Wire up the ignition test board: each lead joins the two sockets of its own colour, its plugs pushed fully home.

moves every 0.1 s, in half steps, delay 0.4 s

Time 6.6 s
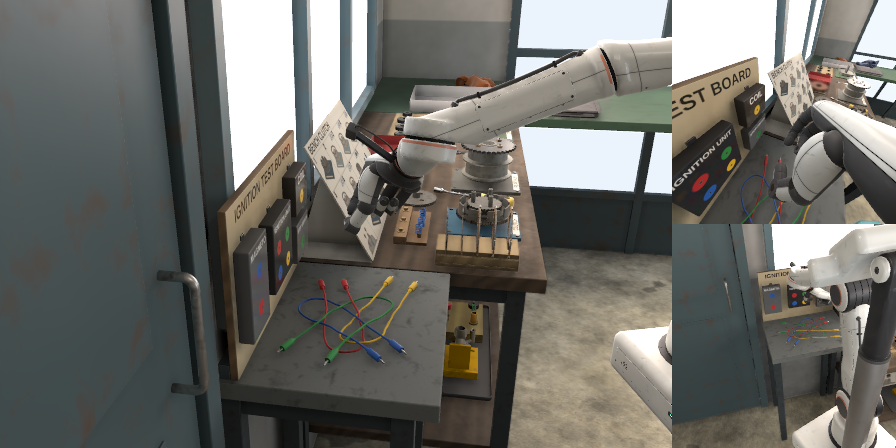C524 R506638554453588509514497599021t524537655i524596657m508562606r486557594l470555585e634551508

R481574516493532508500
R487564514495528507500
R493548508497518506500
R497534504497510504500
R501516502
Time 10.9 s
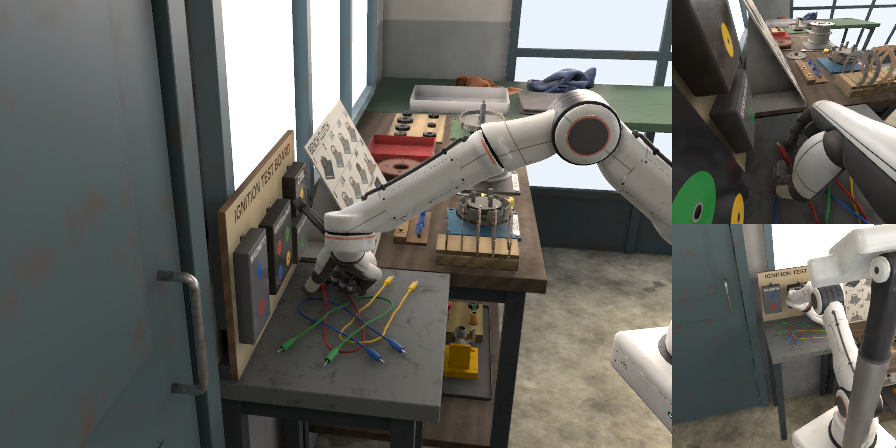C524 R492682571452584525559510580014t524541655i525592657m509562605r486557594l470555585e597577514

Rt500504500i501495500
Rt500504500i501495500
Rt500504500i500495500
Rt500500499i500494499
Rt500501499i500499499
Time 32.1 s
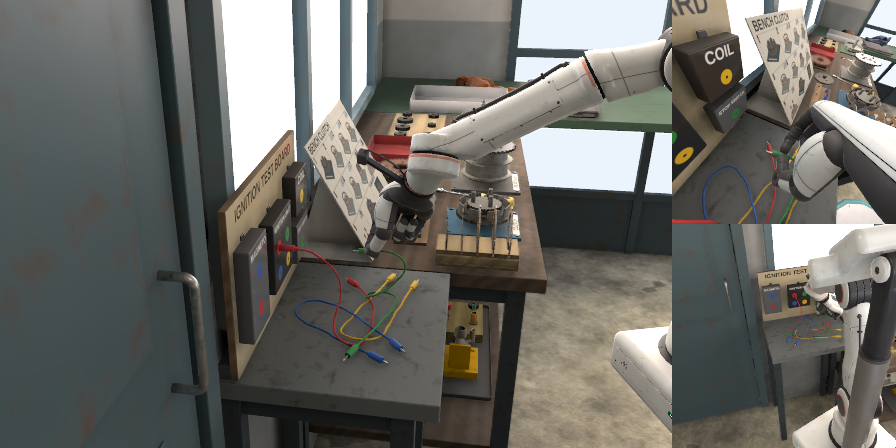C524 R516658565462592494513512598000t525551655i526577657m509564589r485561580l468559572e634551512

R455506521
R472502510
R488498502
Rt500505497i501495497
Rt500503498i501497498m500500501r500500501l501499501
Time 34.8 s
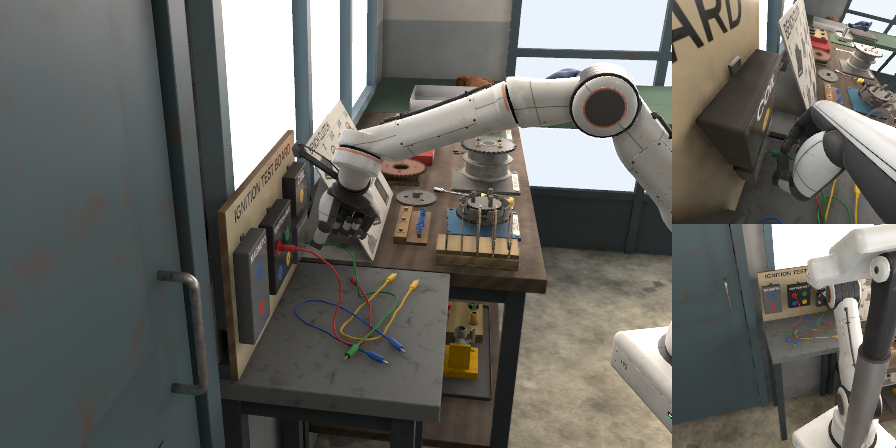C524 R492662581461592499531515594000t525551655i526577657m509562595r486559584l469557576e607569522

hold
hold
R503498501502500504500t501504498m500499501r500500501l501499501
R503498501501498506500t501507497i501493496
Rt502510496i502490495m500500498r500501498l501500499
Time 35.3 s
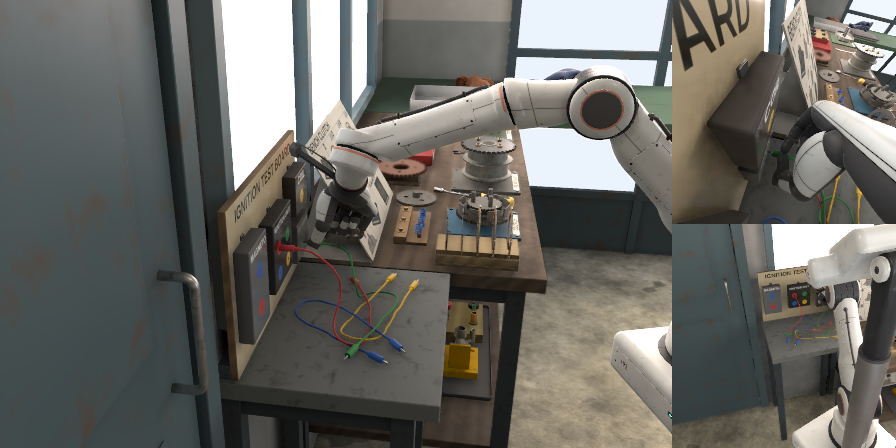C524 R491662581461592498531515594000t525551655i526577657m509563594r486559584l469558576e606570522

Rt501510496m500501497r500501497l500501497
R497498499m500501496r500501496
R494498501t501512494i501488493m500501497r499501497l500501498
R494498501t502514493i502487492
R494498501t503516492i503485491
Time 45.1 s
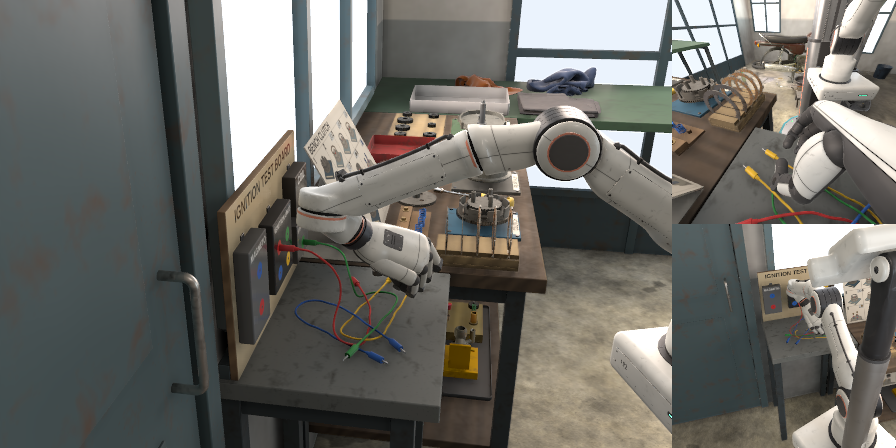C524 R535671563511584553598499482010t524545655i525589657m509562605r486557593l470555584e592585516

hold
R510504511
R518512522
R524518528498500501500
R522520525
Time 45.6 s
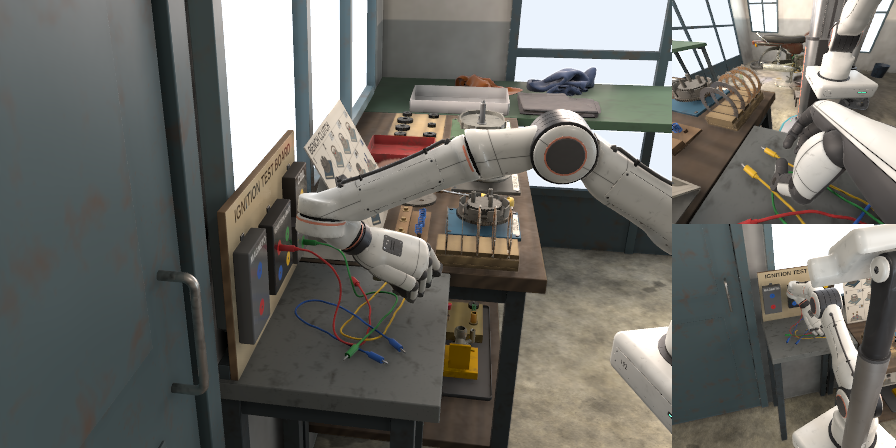C524 R536673563511584553598499481010t524545655i525589657m509562605r486557593l470555584e591586516

R515524517
R508526507
R503522501
R502516499
R502508499
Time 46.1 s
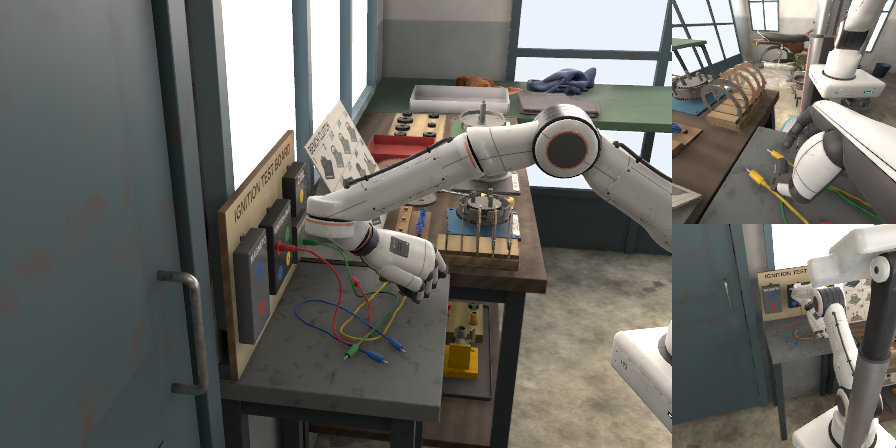C524 R540677568511584553598499481010t524545655i525589657m509562605r486557593l470555584e592584519

hold
hold
Rt500505500i501495500
hold
hold
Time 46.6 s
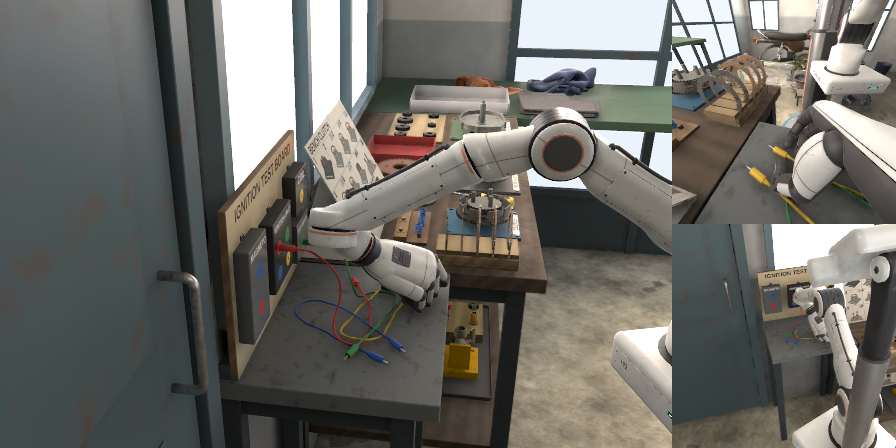C524 R540682569511584553598499481010t525545655i525589657m509562605r486557593l470555584e591586520

Rt499502500i500495500
Rt499502500i500495500
Ri500495500
Rt499503500i500495500
Rt499499500i500499500
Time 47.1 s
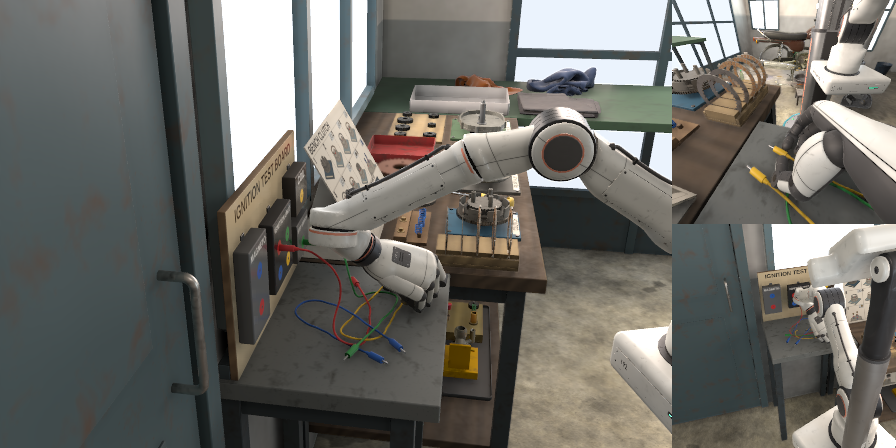C524 R540682569511584552598499481003t525549654i526584657m509562605r486557593l470555584e591586520

Rt500501499i501498498m500500499r500500499l500500499
Rt500503498i501496497m500500496r500500496l501500496
Rt500505498i501495497m500500495
Rm500500495r500500496l501501496
Ri500497499m500500496r500500496l501501496
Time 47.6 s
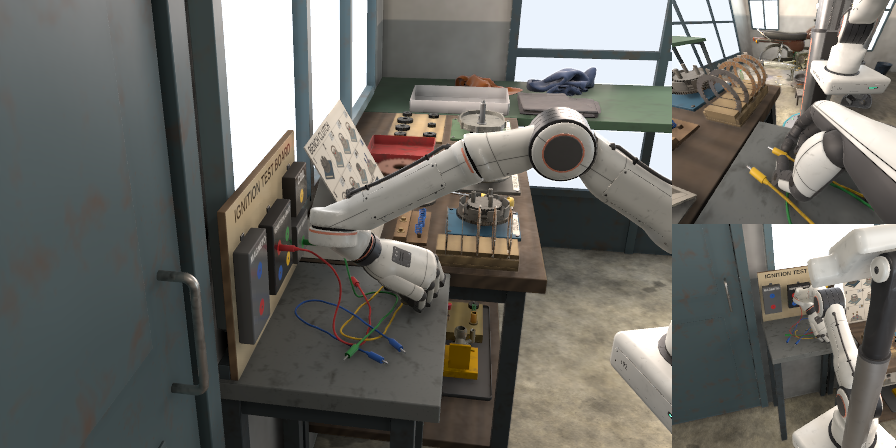C524 R540682569511584552598499481000t525550654i526580657m509562605r486557593l470555584e591586520

Rt500502500i500498500m500500496r500501496
Ri500499500m500500496r500501496l500501497
Ri500498499m500500496l500501498
Rm500501497r499501498l500501498
R502496499t501503499i501496498m500501497r499501497l500501498
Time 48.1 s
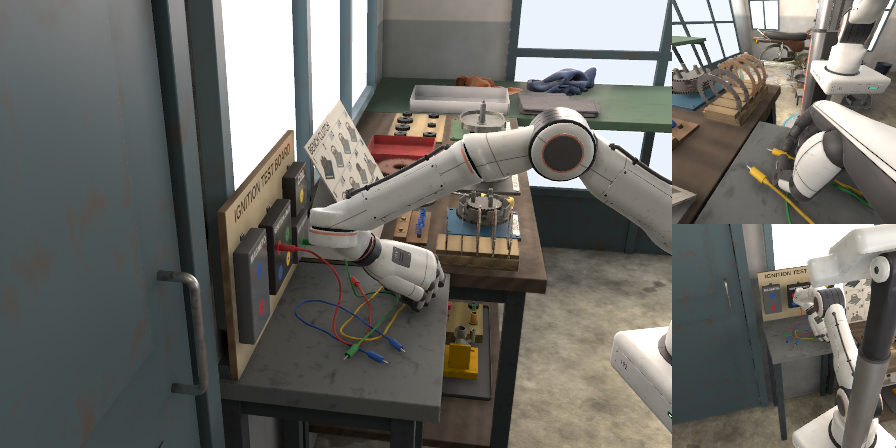C524 R540683569511584552598499481000t525552653i526579656m509562598r486557587l470556579e591586520

R502490499t501504499m500501497l500501497
R502478499501498502500t500502499i500498499r500502498
R499462498501498506500m500499500l501500500
R495450496499494507500m500499502r500501501l501499502
R492442493496484509500m500500503r500500502
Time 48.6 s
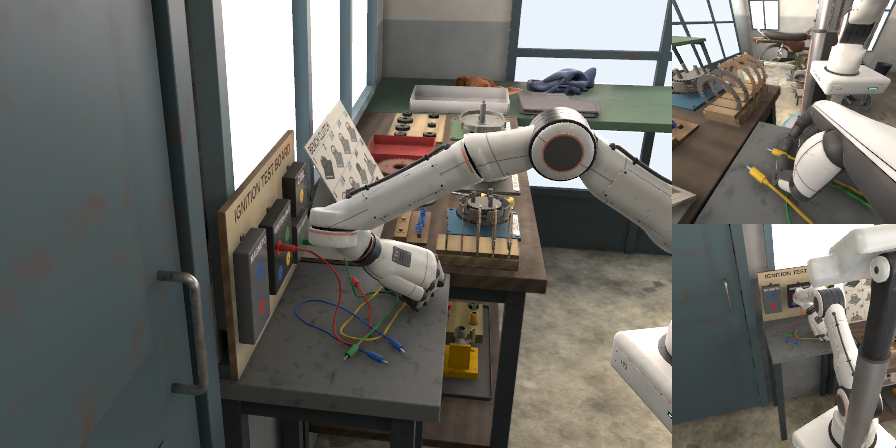C524 R540682569511584552598499481000t525551654i526579656m509563593r486558583l469558575e591586520

R488442490491476509500m500500502
R483442489489470510500t501503499i501497499
R480448488489466508500t501504499m500500499r500500499
R479452486489466508500i501496498m500501498r500501498l500501499
R477458487490468507500t501504499i501495498m500501497r500501497l500501498
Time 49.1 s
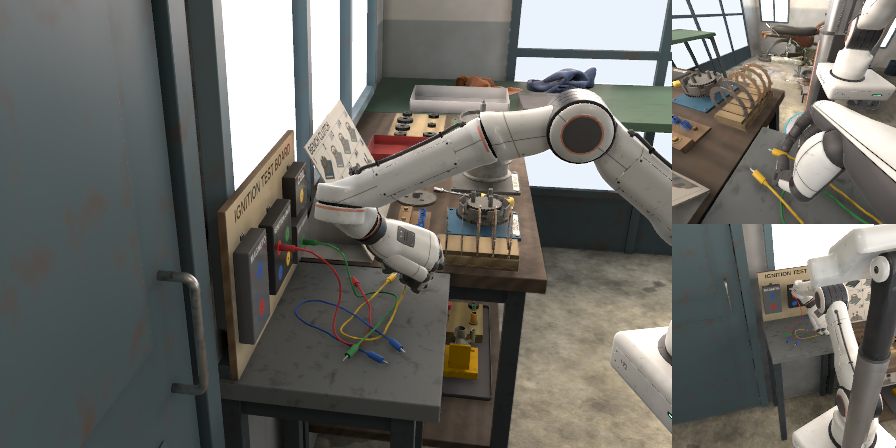C524 R538671568501586551599505490000t524551654i526579656m509563593r486560583l469558575e597578518

R477462487492466506500t501505498m500501497l500501498
R475468486492464506500t501503499i500497498r499501498l500501498
R474470484492466506500t501502499
R472474485492466506500t501503499i500497498m500500501l501500500
R474480484492464506500t501502499
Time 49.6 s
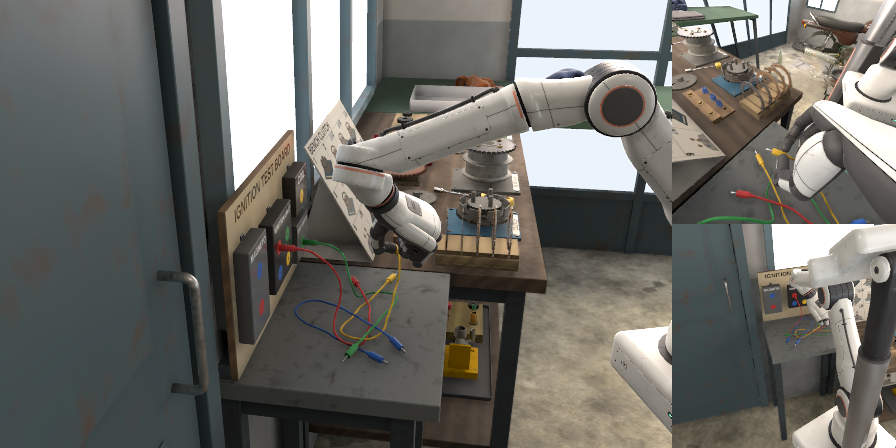C524 R531658564480590539597513520000t525552654i527578657m509563591r486560581l469559574e608566514

R472482485494464505500t501503499r500500501
R470484486496464505500i501496498
R468488487496464505500t501505498m500500499r500500499
R468492485496464505500t501504498
R466496486497464504500l500500499
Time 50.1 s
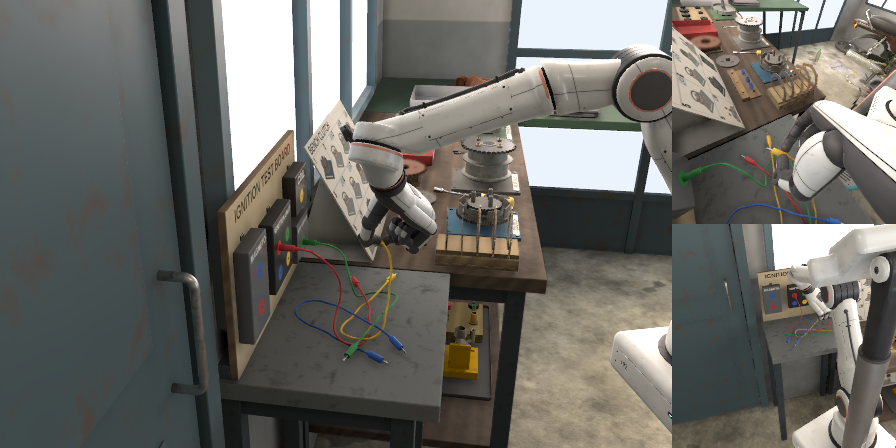C524 R522652558464591522584521550000t525552654i526579656m509564591r485561580l469559573e617560511

R464500487497464504500t501505498i501495497m500500499
R460504487497464504500r500501499
R458508488499464503500i501494497
R456512489500464504500
R452514491500462504500
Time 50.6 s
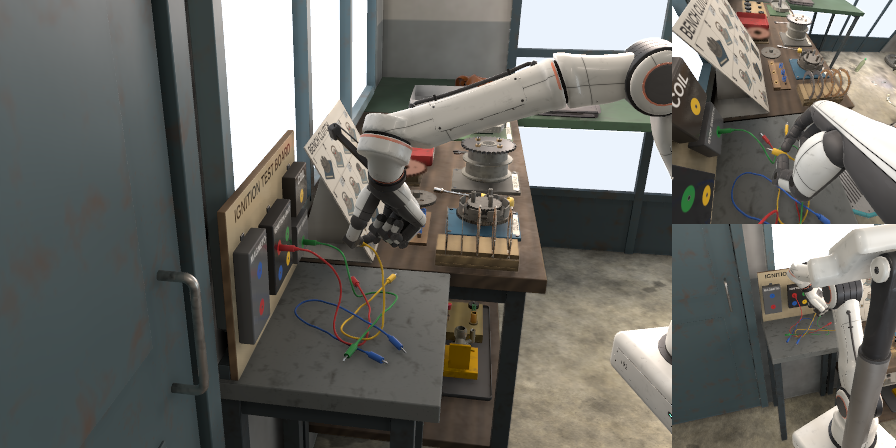C524 R511650553457590505561525575000t525552654i526579656m509564590r486561580l469559573e621557510

R453516495500466504500
R454514499503472505500
R460510501503480505500
R470506502
R483500502
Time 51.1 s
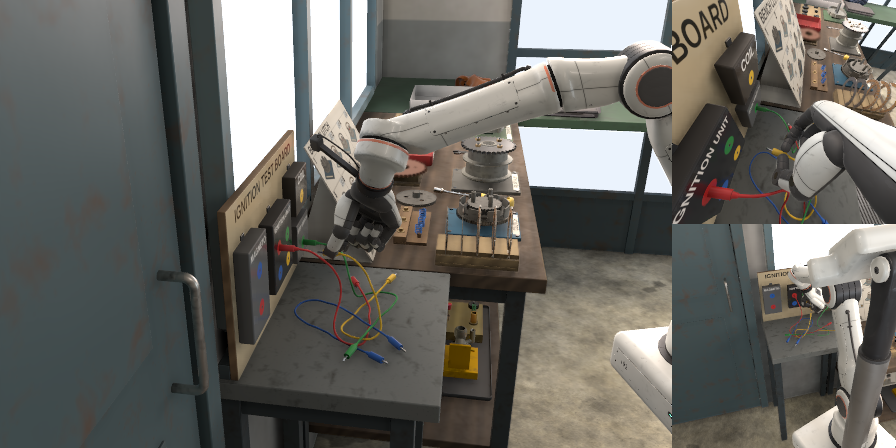C524 R498654549457589489532527591000t525552654i526578656m509564589r486561580l469559572e619559511

R495500503t500504499i501495498
R501498502499500503500t499502500i500497499
R503498501m500500502r500499502l501500502
Rt500502499m500499504r500499503l501499503
Rr500499503
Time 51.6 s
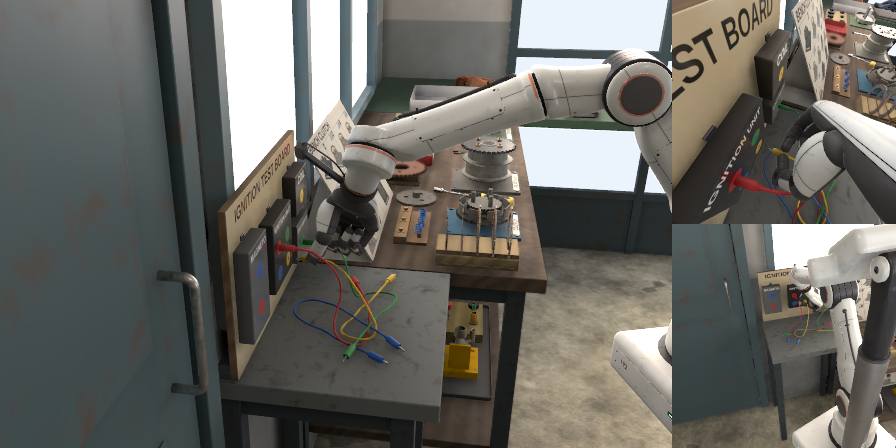C524 R490656549456589485520526594000t525552654i526578656m509564589r486561580l469559572e614562512

Rm500499503r500499502l501499502
R498498501
R492498502500496500500
R490500503
R490500503
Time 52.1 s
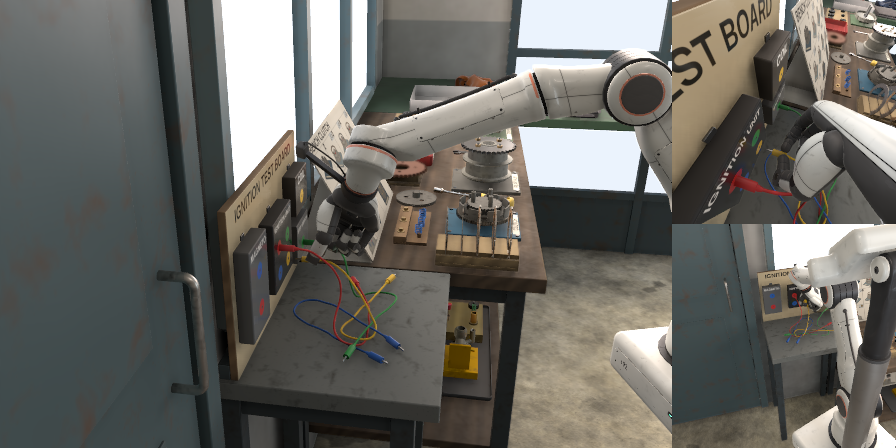C524 R490656549456588484520527594000t524552654i526578657m509563593r486560583l469558575e614562513

R492498502
R494498501
R496498502
R496498502
hold
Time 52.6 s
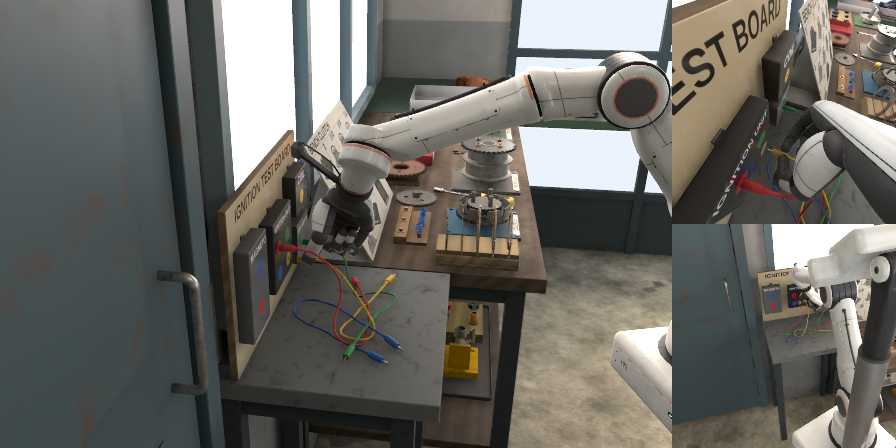C524 R487656550456588484518527595000t524552654i526578657m509562594r486559583l469558576e612563513

hold
R502496499
hold
hold
hold
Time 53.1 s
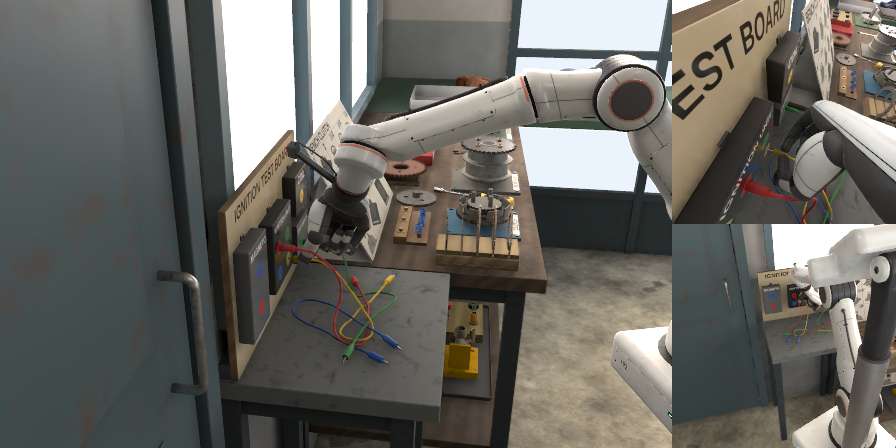C524 R486656550456588484518527595000t524552654i526578657m509562594r486559583l469558576e611564513

R502500499501500502500t502504499m500500502r500500501l501500501
R502500499502500504500r500499502l501500502
Ri501496498m500500503r500499502
R500498500t501504499r500499502
R498500501l500499501
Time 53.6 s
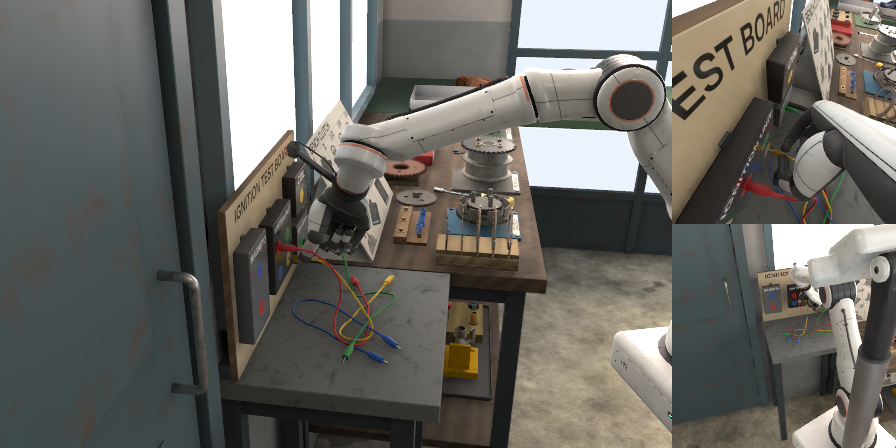C524 R486656550456588484518527595000t524552654i526578657m509562594r486559584l469558576e611564513

R496500500
R494498501
R492496502m500500501l501500501
R494498501r500500501
Rm499500502l501500501
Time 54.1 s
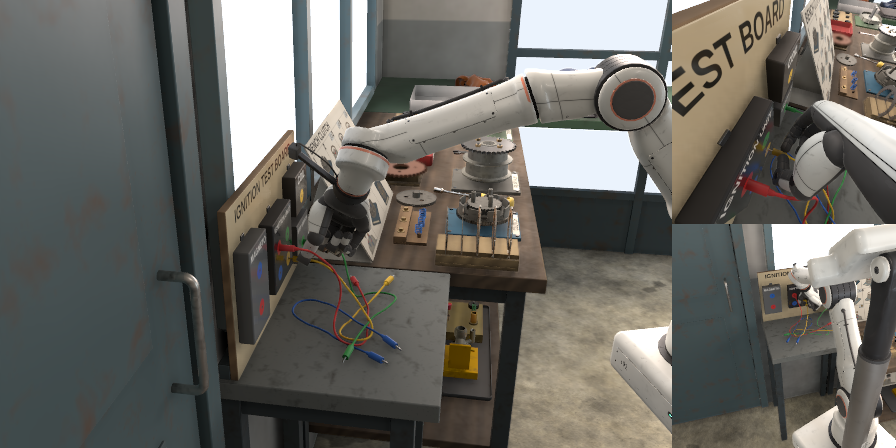C524 R485657550455588484518526595000t524552655i526578657m509562597r486558586l469557578e611564513

Rr500500501
Rm500500502r500500501l500500501
Rt501503499i500497499m500500501
R498498501t500501500i500499500m501500500
R496498502t500499500i500501500m500500499r500500499l500500499
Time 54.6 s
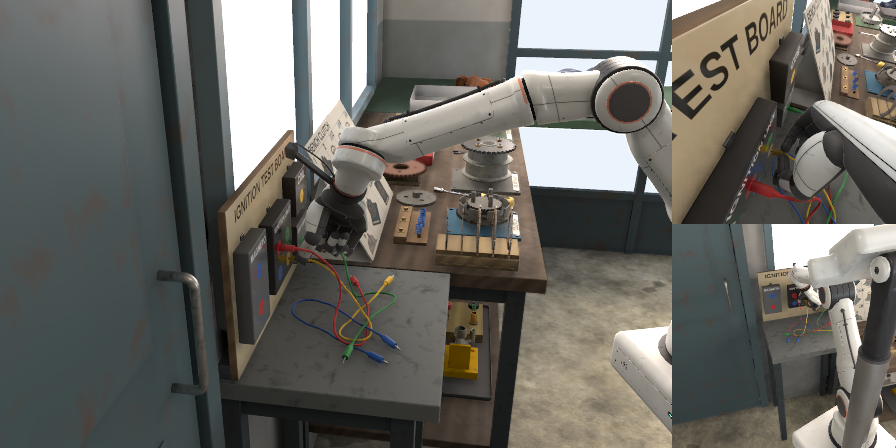C524 R484656550454588484518526595000t524552654i526578657m509562599r486558587l470556579e610565513

R498498501t500498500i500501500
R502500499t501498500i500502500
R510502497500508504500t501497500i500503500
R516502496501516506500i500503500
R517504493503520505500t500499500i499504500m500500502r500500502l501500502
R515506494502518504500m500500503r500500503
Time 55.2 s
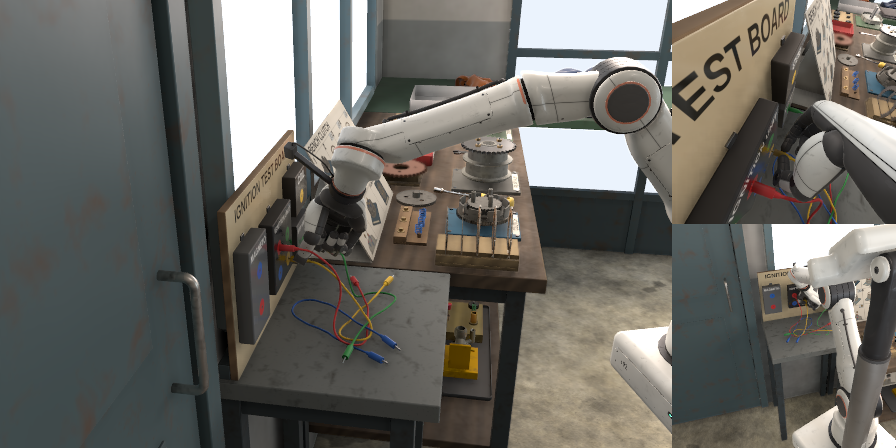C524 R483656550454588484518526595000t524551655i526580657m509562599r486558587l469556579e610565513

R509504495501512502500m500500503r500498504l500500502
Ri500500499m500500503r500500503l500500502
Rm500500503r499500503l500500502
Rm500500503l501500502
Rt500503500i500497500m500500503r500500502l501499502
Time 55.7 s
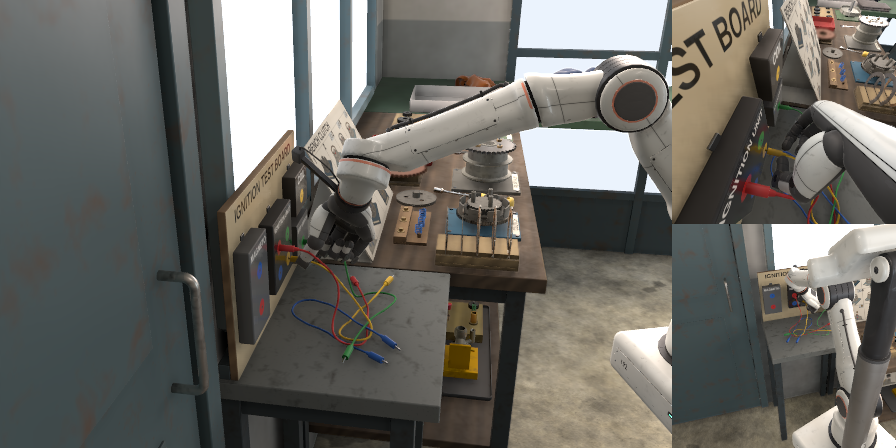C524 R486658550449586492530526592003t524549655i525585657m509562601r486558589l470556581e611564511

Rt500505500i500495500l501499502
hold
Rt500504500i500495500
Rt500498500i500495500
hold
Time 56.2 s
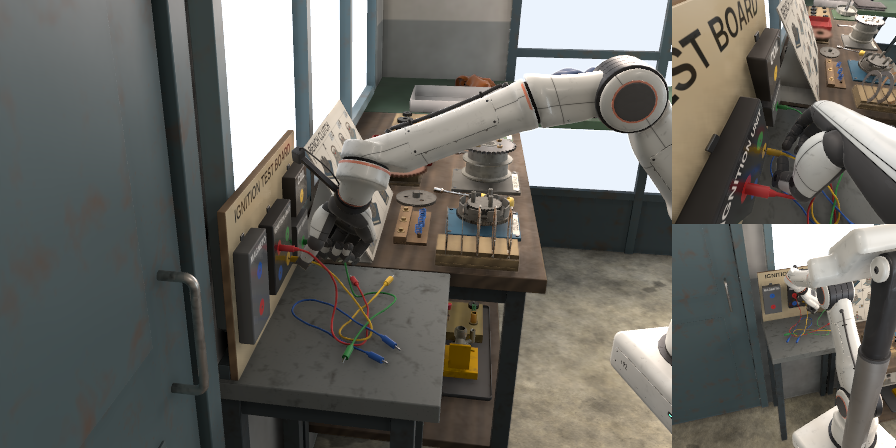C524 R486658550449586493531526591001t524550655i525583657m509561605r486557593l470556584e611564511

Rt501506497i501494497m499501498r500500498l500500499
Rt502514494i502489493m500500496r500500496l500500496
Rt503520491i504484490m500499495l501500496
Rt503519490m500500495r500500496l501501496
Rt503521489i503483490m500500495r500500496l501501496
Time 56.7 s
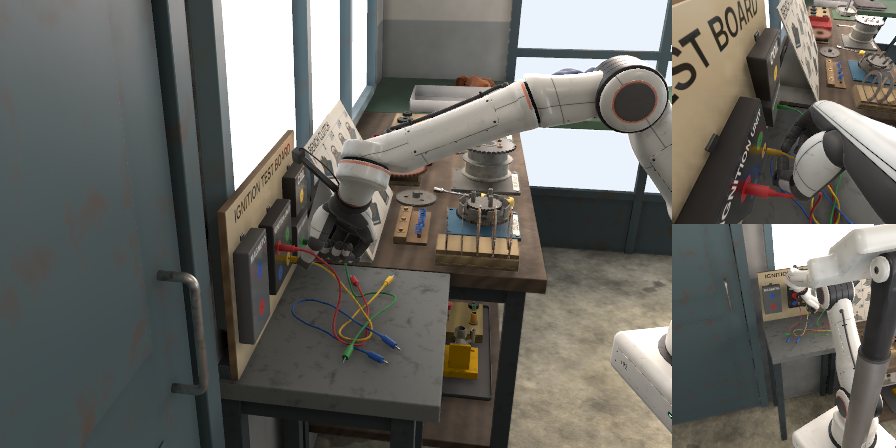C524 R487658550449586493531526591000t524551655i526578657m509561605r486557594l470555585e611564511

Ri504483490m500500495r500500496
Rm500500496r499501496l501501497
Ri503482489m500500496r499501496l500501497
R498496501m500500496r500501496l500501497
R494494501m500500496r500501496l500501497
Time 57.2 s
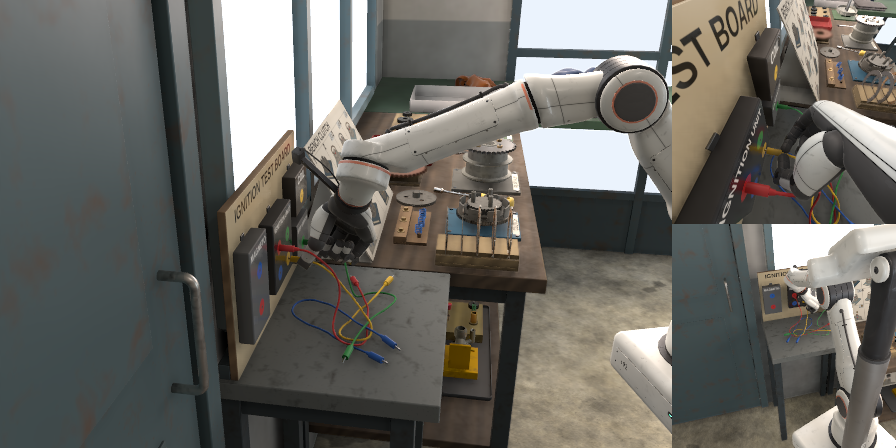C524 R487658549449586493531526592000t524554655i527576656m509562598r486557588l470556579e611564511

R488494502
R485494501t505521489m500502498r499502498l500501498
R485496501
R485496501
R482496500501498502500m500501499r500502499l500501499
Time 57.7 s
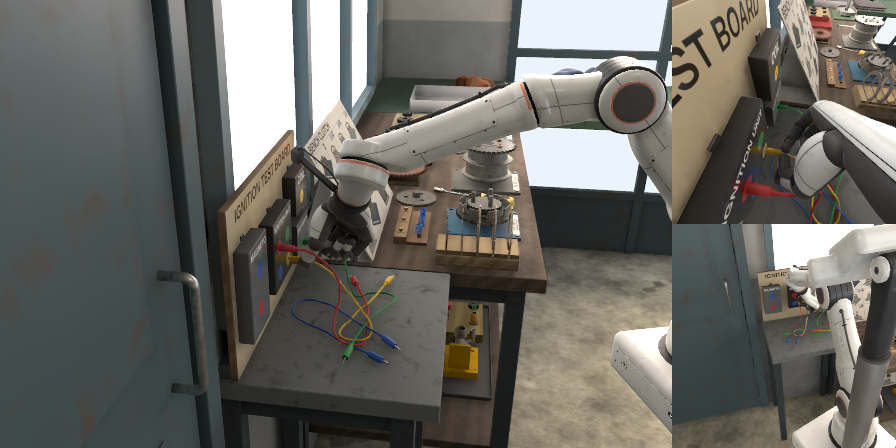C524 R486658550449586493531526591000t522555655i526576656m509562591r486558582l470558574e610564511

hold
R482494500
hold
hold
R493496499t505518490i503483491
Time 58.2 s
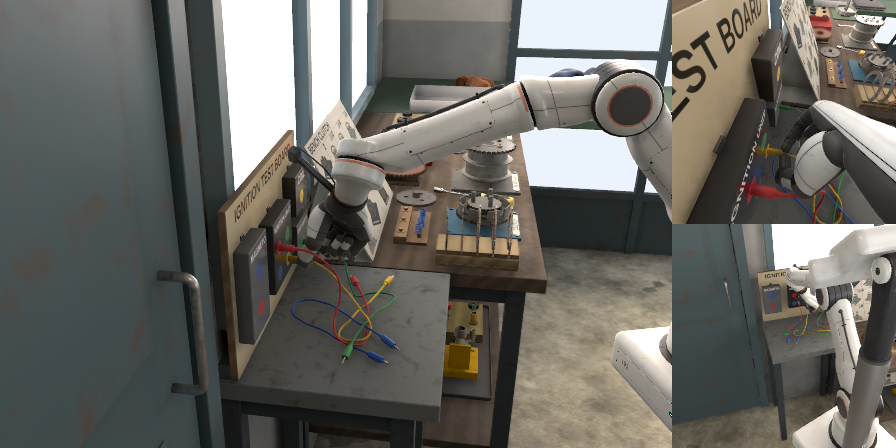C524 R485658550449586493532526591000t522556655i526577656m509564589r486561580l469559572e609566511

R502498499t505514493i503487494m500500499r500500499
R506498499t503510495i501490496
R504496498t502508496i499492497
Rt501507496i499494497
Rt502506497i501495498
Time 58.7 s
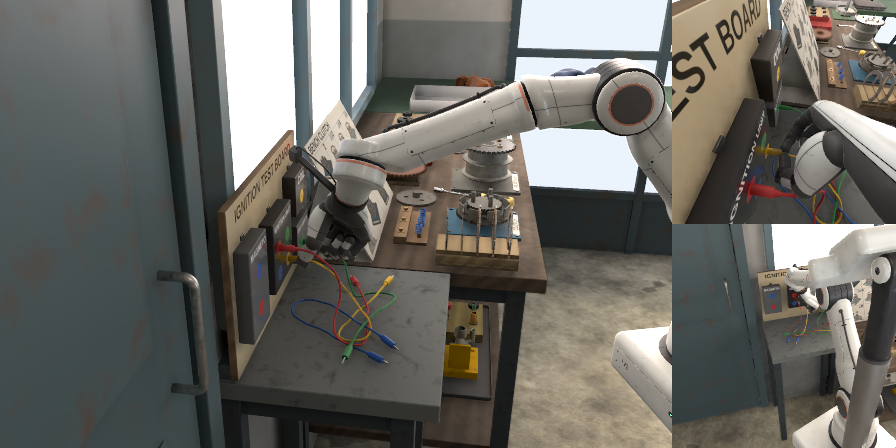C524 R485658550449586493531526591000t523556655i528577656m509564589r486561580l469560572e610565511

R504500500t502505497m500500501r499500500l501500501
Rt502504498i501497499m500499503r500499502l501499502
Rm500499505r500498504l501498504
Rm500499506r500498504l501498504
Rt501504498l501499502
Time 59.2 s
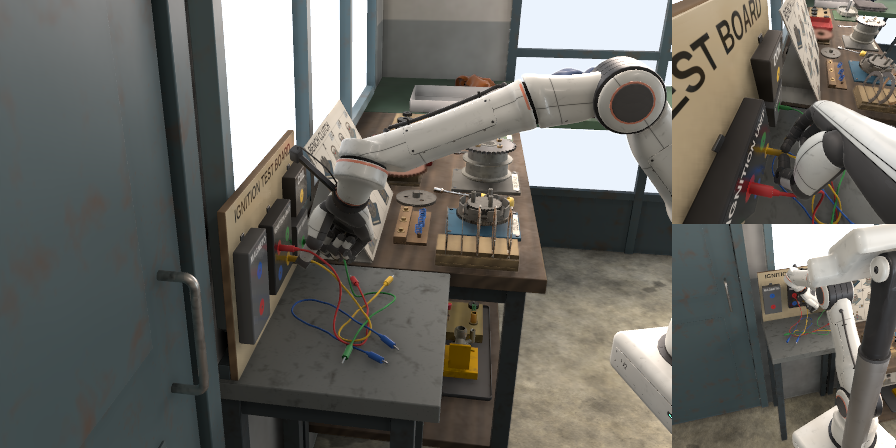C524 R485657550449586493531526592000t523555656i526577657m509564588r486561579l469560572e610564511

Rt501501498i499501499m500499505r500499503l501499502
Rt501494499i499508500m499499507r500499507l500500504
Rt501490500i498512500m499499508r500499506l500499505
Rt500490500i498511500m499500507r500500505
Rt500492500i499506500m500500503r500500503l500500502
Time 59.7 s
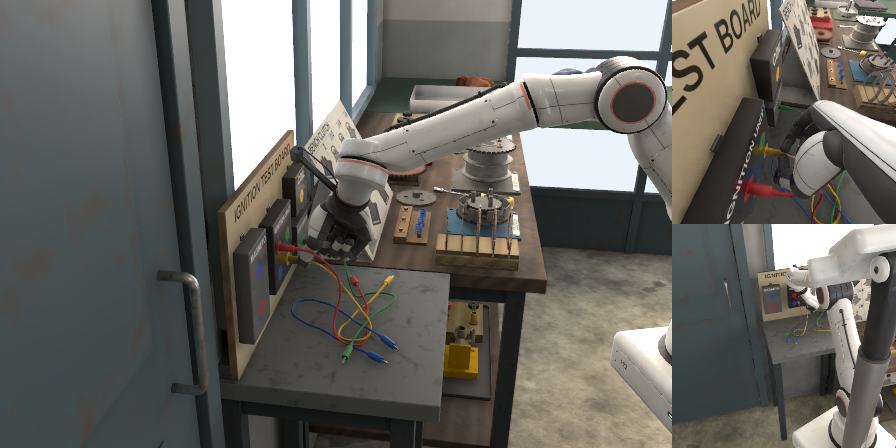C524 R486658550449586493531526592000t524554656i527577657m509563595r486559584l469557576e610564511

Rt500495499m500500502r500500503l501500502
Rl501500502
Rr500499502l501500502
Rl500500502
R502496499l500499502
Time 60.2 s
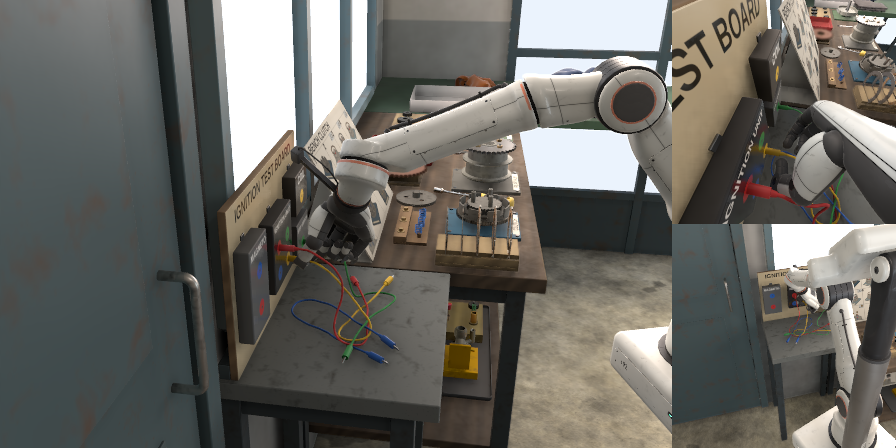C524 R486658550449586493531526592011t524543655i525590657m509562604r486558592l469556581e611564511

hold
R502492499t500501501
R507486501l501500500
R512480501
R522476495500498500500
R532472488502494499500t499500500
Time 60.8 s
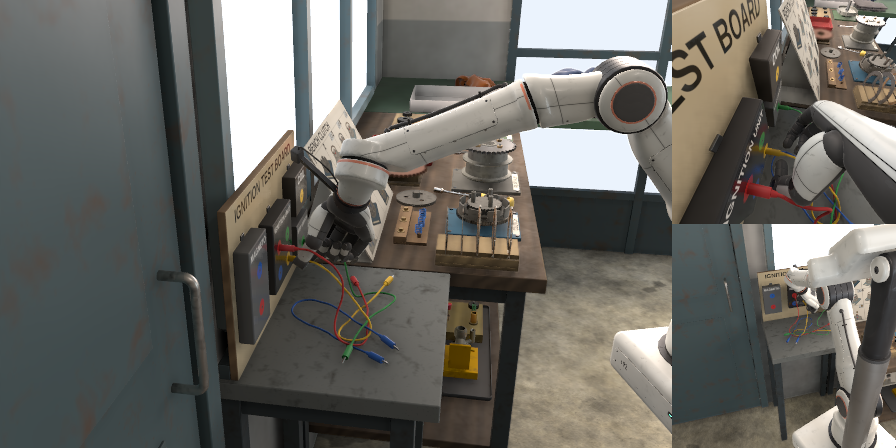C524 R486658550449586493531526592013t524542654i525590657m509561605r486557594l469555585e611564511

R538466478504486500500
R538462469506476499500
R535462459509470495500t500501500
R531468455510468497500
R525478453510466497500
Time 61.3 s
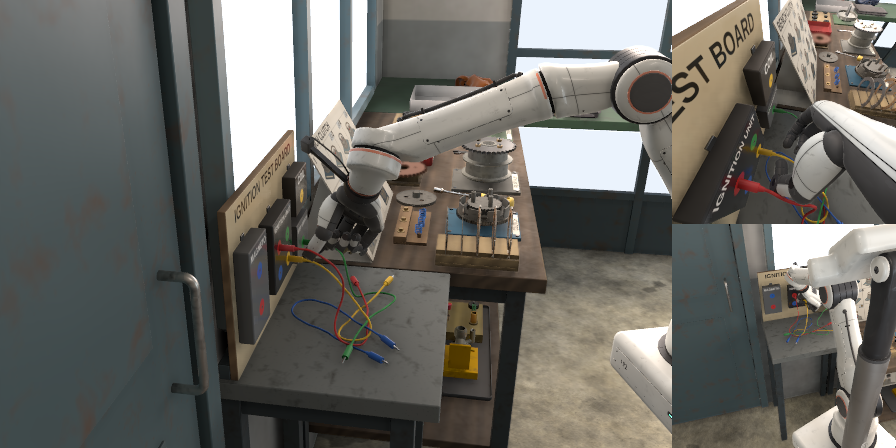C524 R491652548449586492527525593011t524543655i525590657m509561605r486557594l470555585e616560511

R522486452510466497500
R519492450510466497500
R518500452510466497500
R515508451508466498500
R514514452508466498500
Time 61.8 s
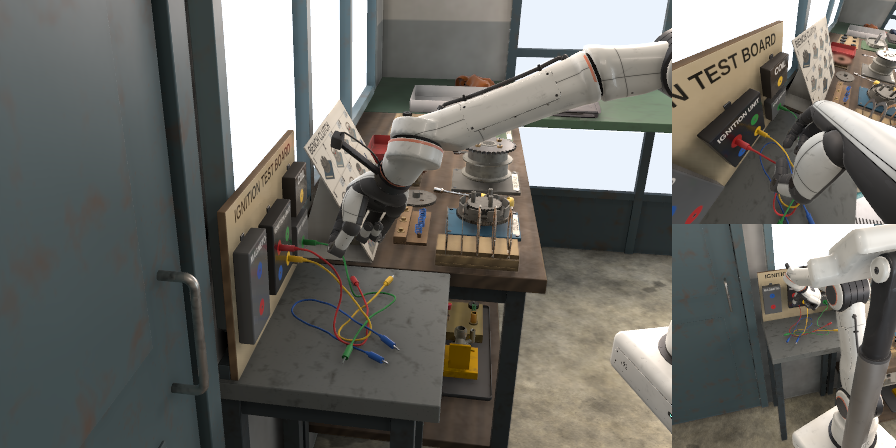C524 R499644536455588485499516599010t524544655i525590657m509561605r486557594l470555585e631552507

R514524452510466497500
R511530452510466497500
R510540454508466498500
R509548457508466498500
R509560461510466497500
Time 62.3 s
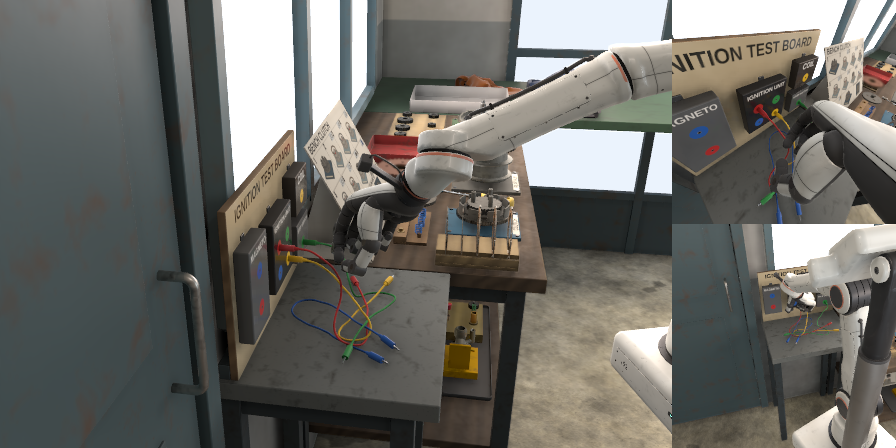C524 R504646522462591480467506594010t524544655i525590657m509561605r486557594l470555585e639549505

R508568464510466497500
R506568472506472499500
R504560482504478500500
R504544491502486499500
R502526499
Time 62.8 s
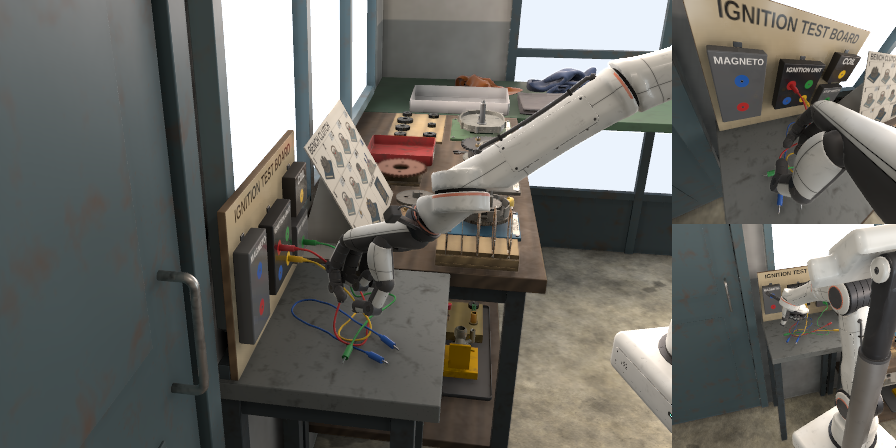C524 R507660510472594479438499578010t524544655i525590657m509561605r486557594l470555585e639549504

R503514501
hold
hold
R501496502
hold
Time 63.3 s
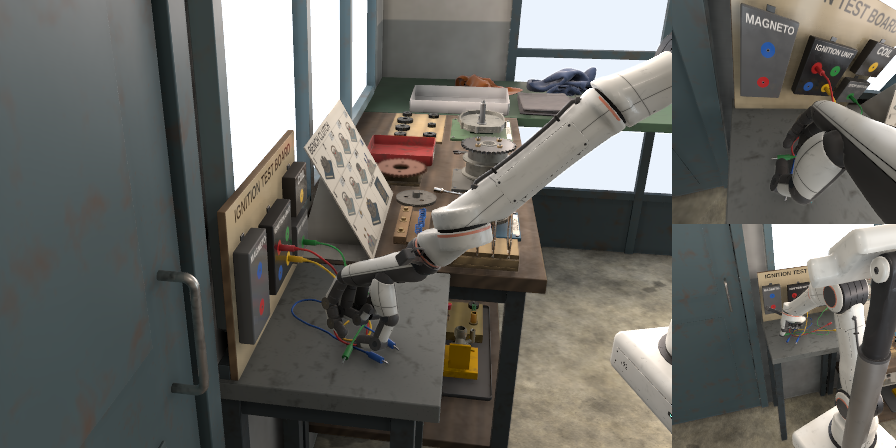C524 R508673506476595478427498568010t524544655i525590657m509561605r486557594l470555585e633552504

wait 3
R501498502
R502498504
hold
R501498502
hold
hold
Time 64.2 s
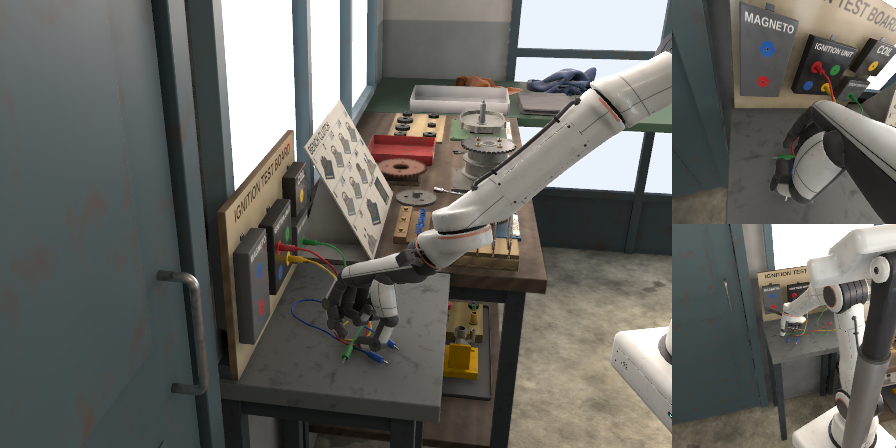C524 R508673506476595478427498569010t524544655i525590657m509561605r486557594l470555585e633552504

R498508505
R493516513
R491522514
R491524514
R497526511501500502500
R500524509
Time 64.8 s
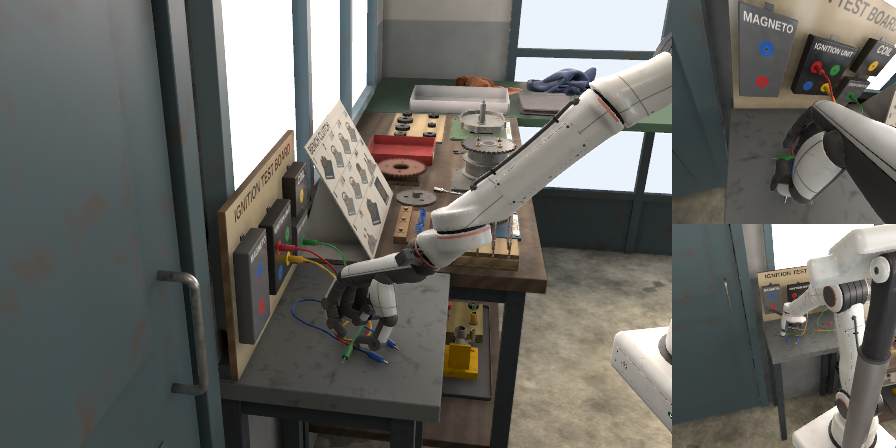C524 R507674507476595478427498569010t524544655i525590657m509561605r486557594l470555585e632552504

R504516507
R506510511
R505506509
R503506505
hold
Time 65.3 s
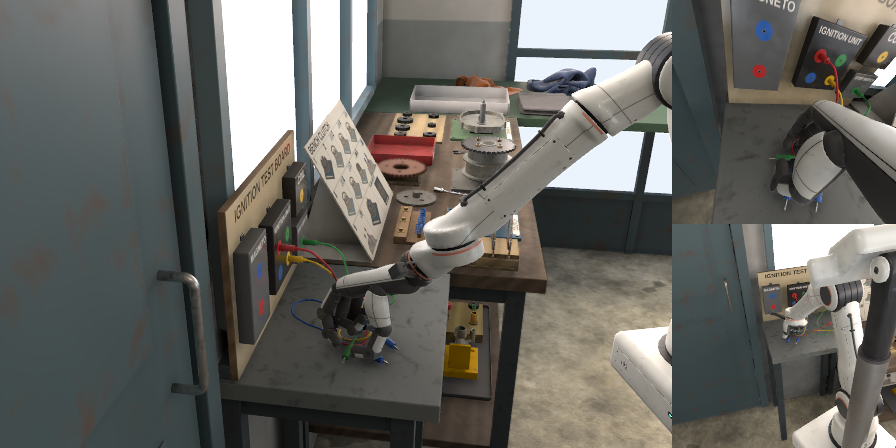C524 R505681510476595478427498568010t524544655i525590657m509561605r486557594l470555585e626554505

Rt499500500
hold
hold
Rt499504501i501495500
hold
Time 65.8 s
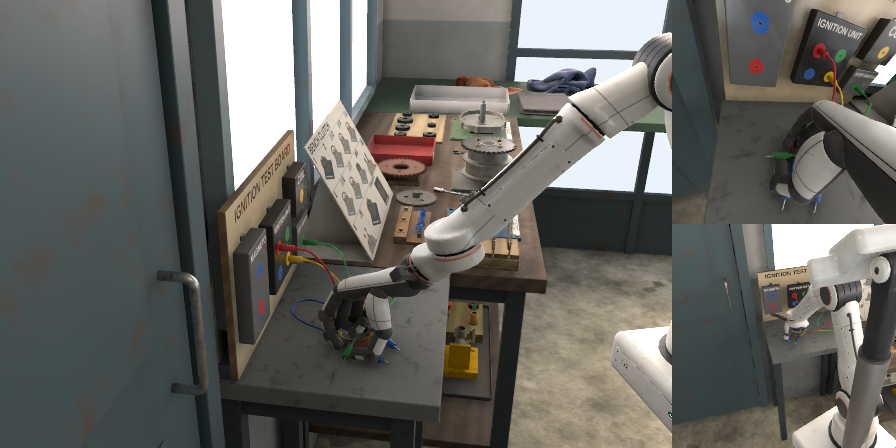C524 R506683511476594478427498569010t525544654i525590657m509561605r486557594l470555585e625555506

Ri500495500
Ri500495500
Rt498503500i500495500
Ri500494500
Rt499503500i501494499
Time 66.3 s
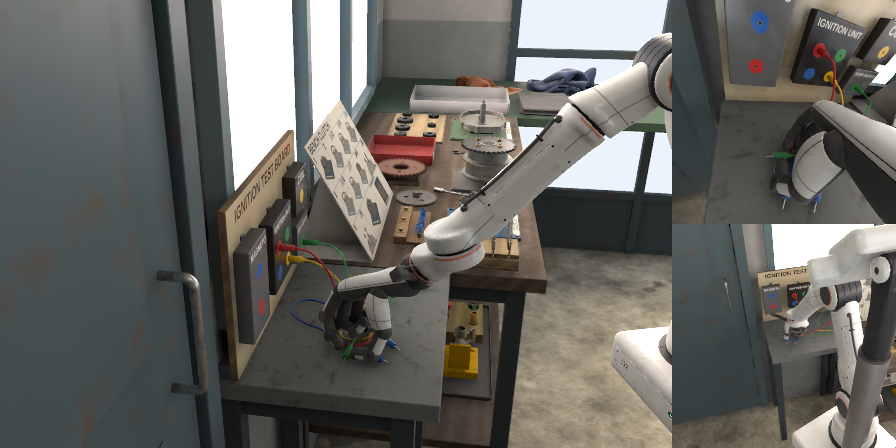C524 R506683511476594478427498569007t526546654i526586657m509561605r486557594l470555585e625555506

Rt499504501i501494500
Rt499501500i500498499r500500499
Rt499504499i500496498m500501498r500501497l500500498
Rt499507497i501493496m500500495r500500496l501500496
Rr500500496
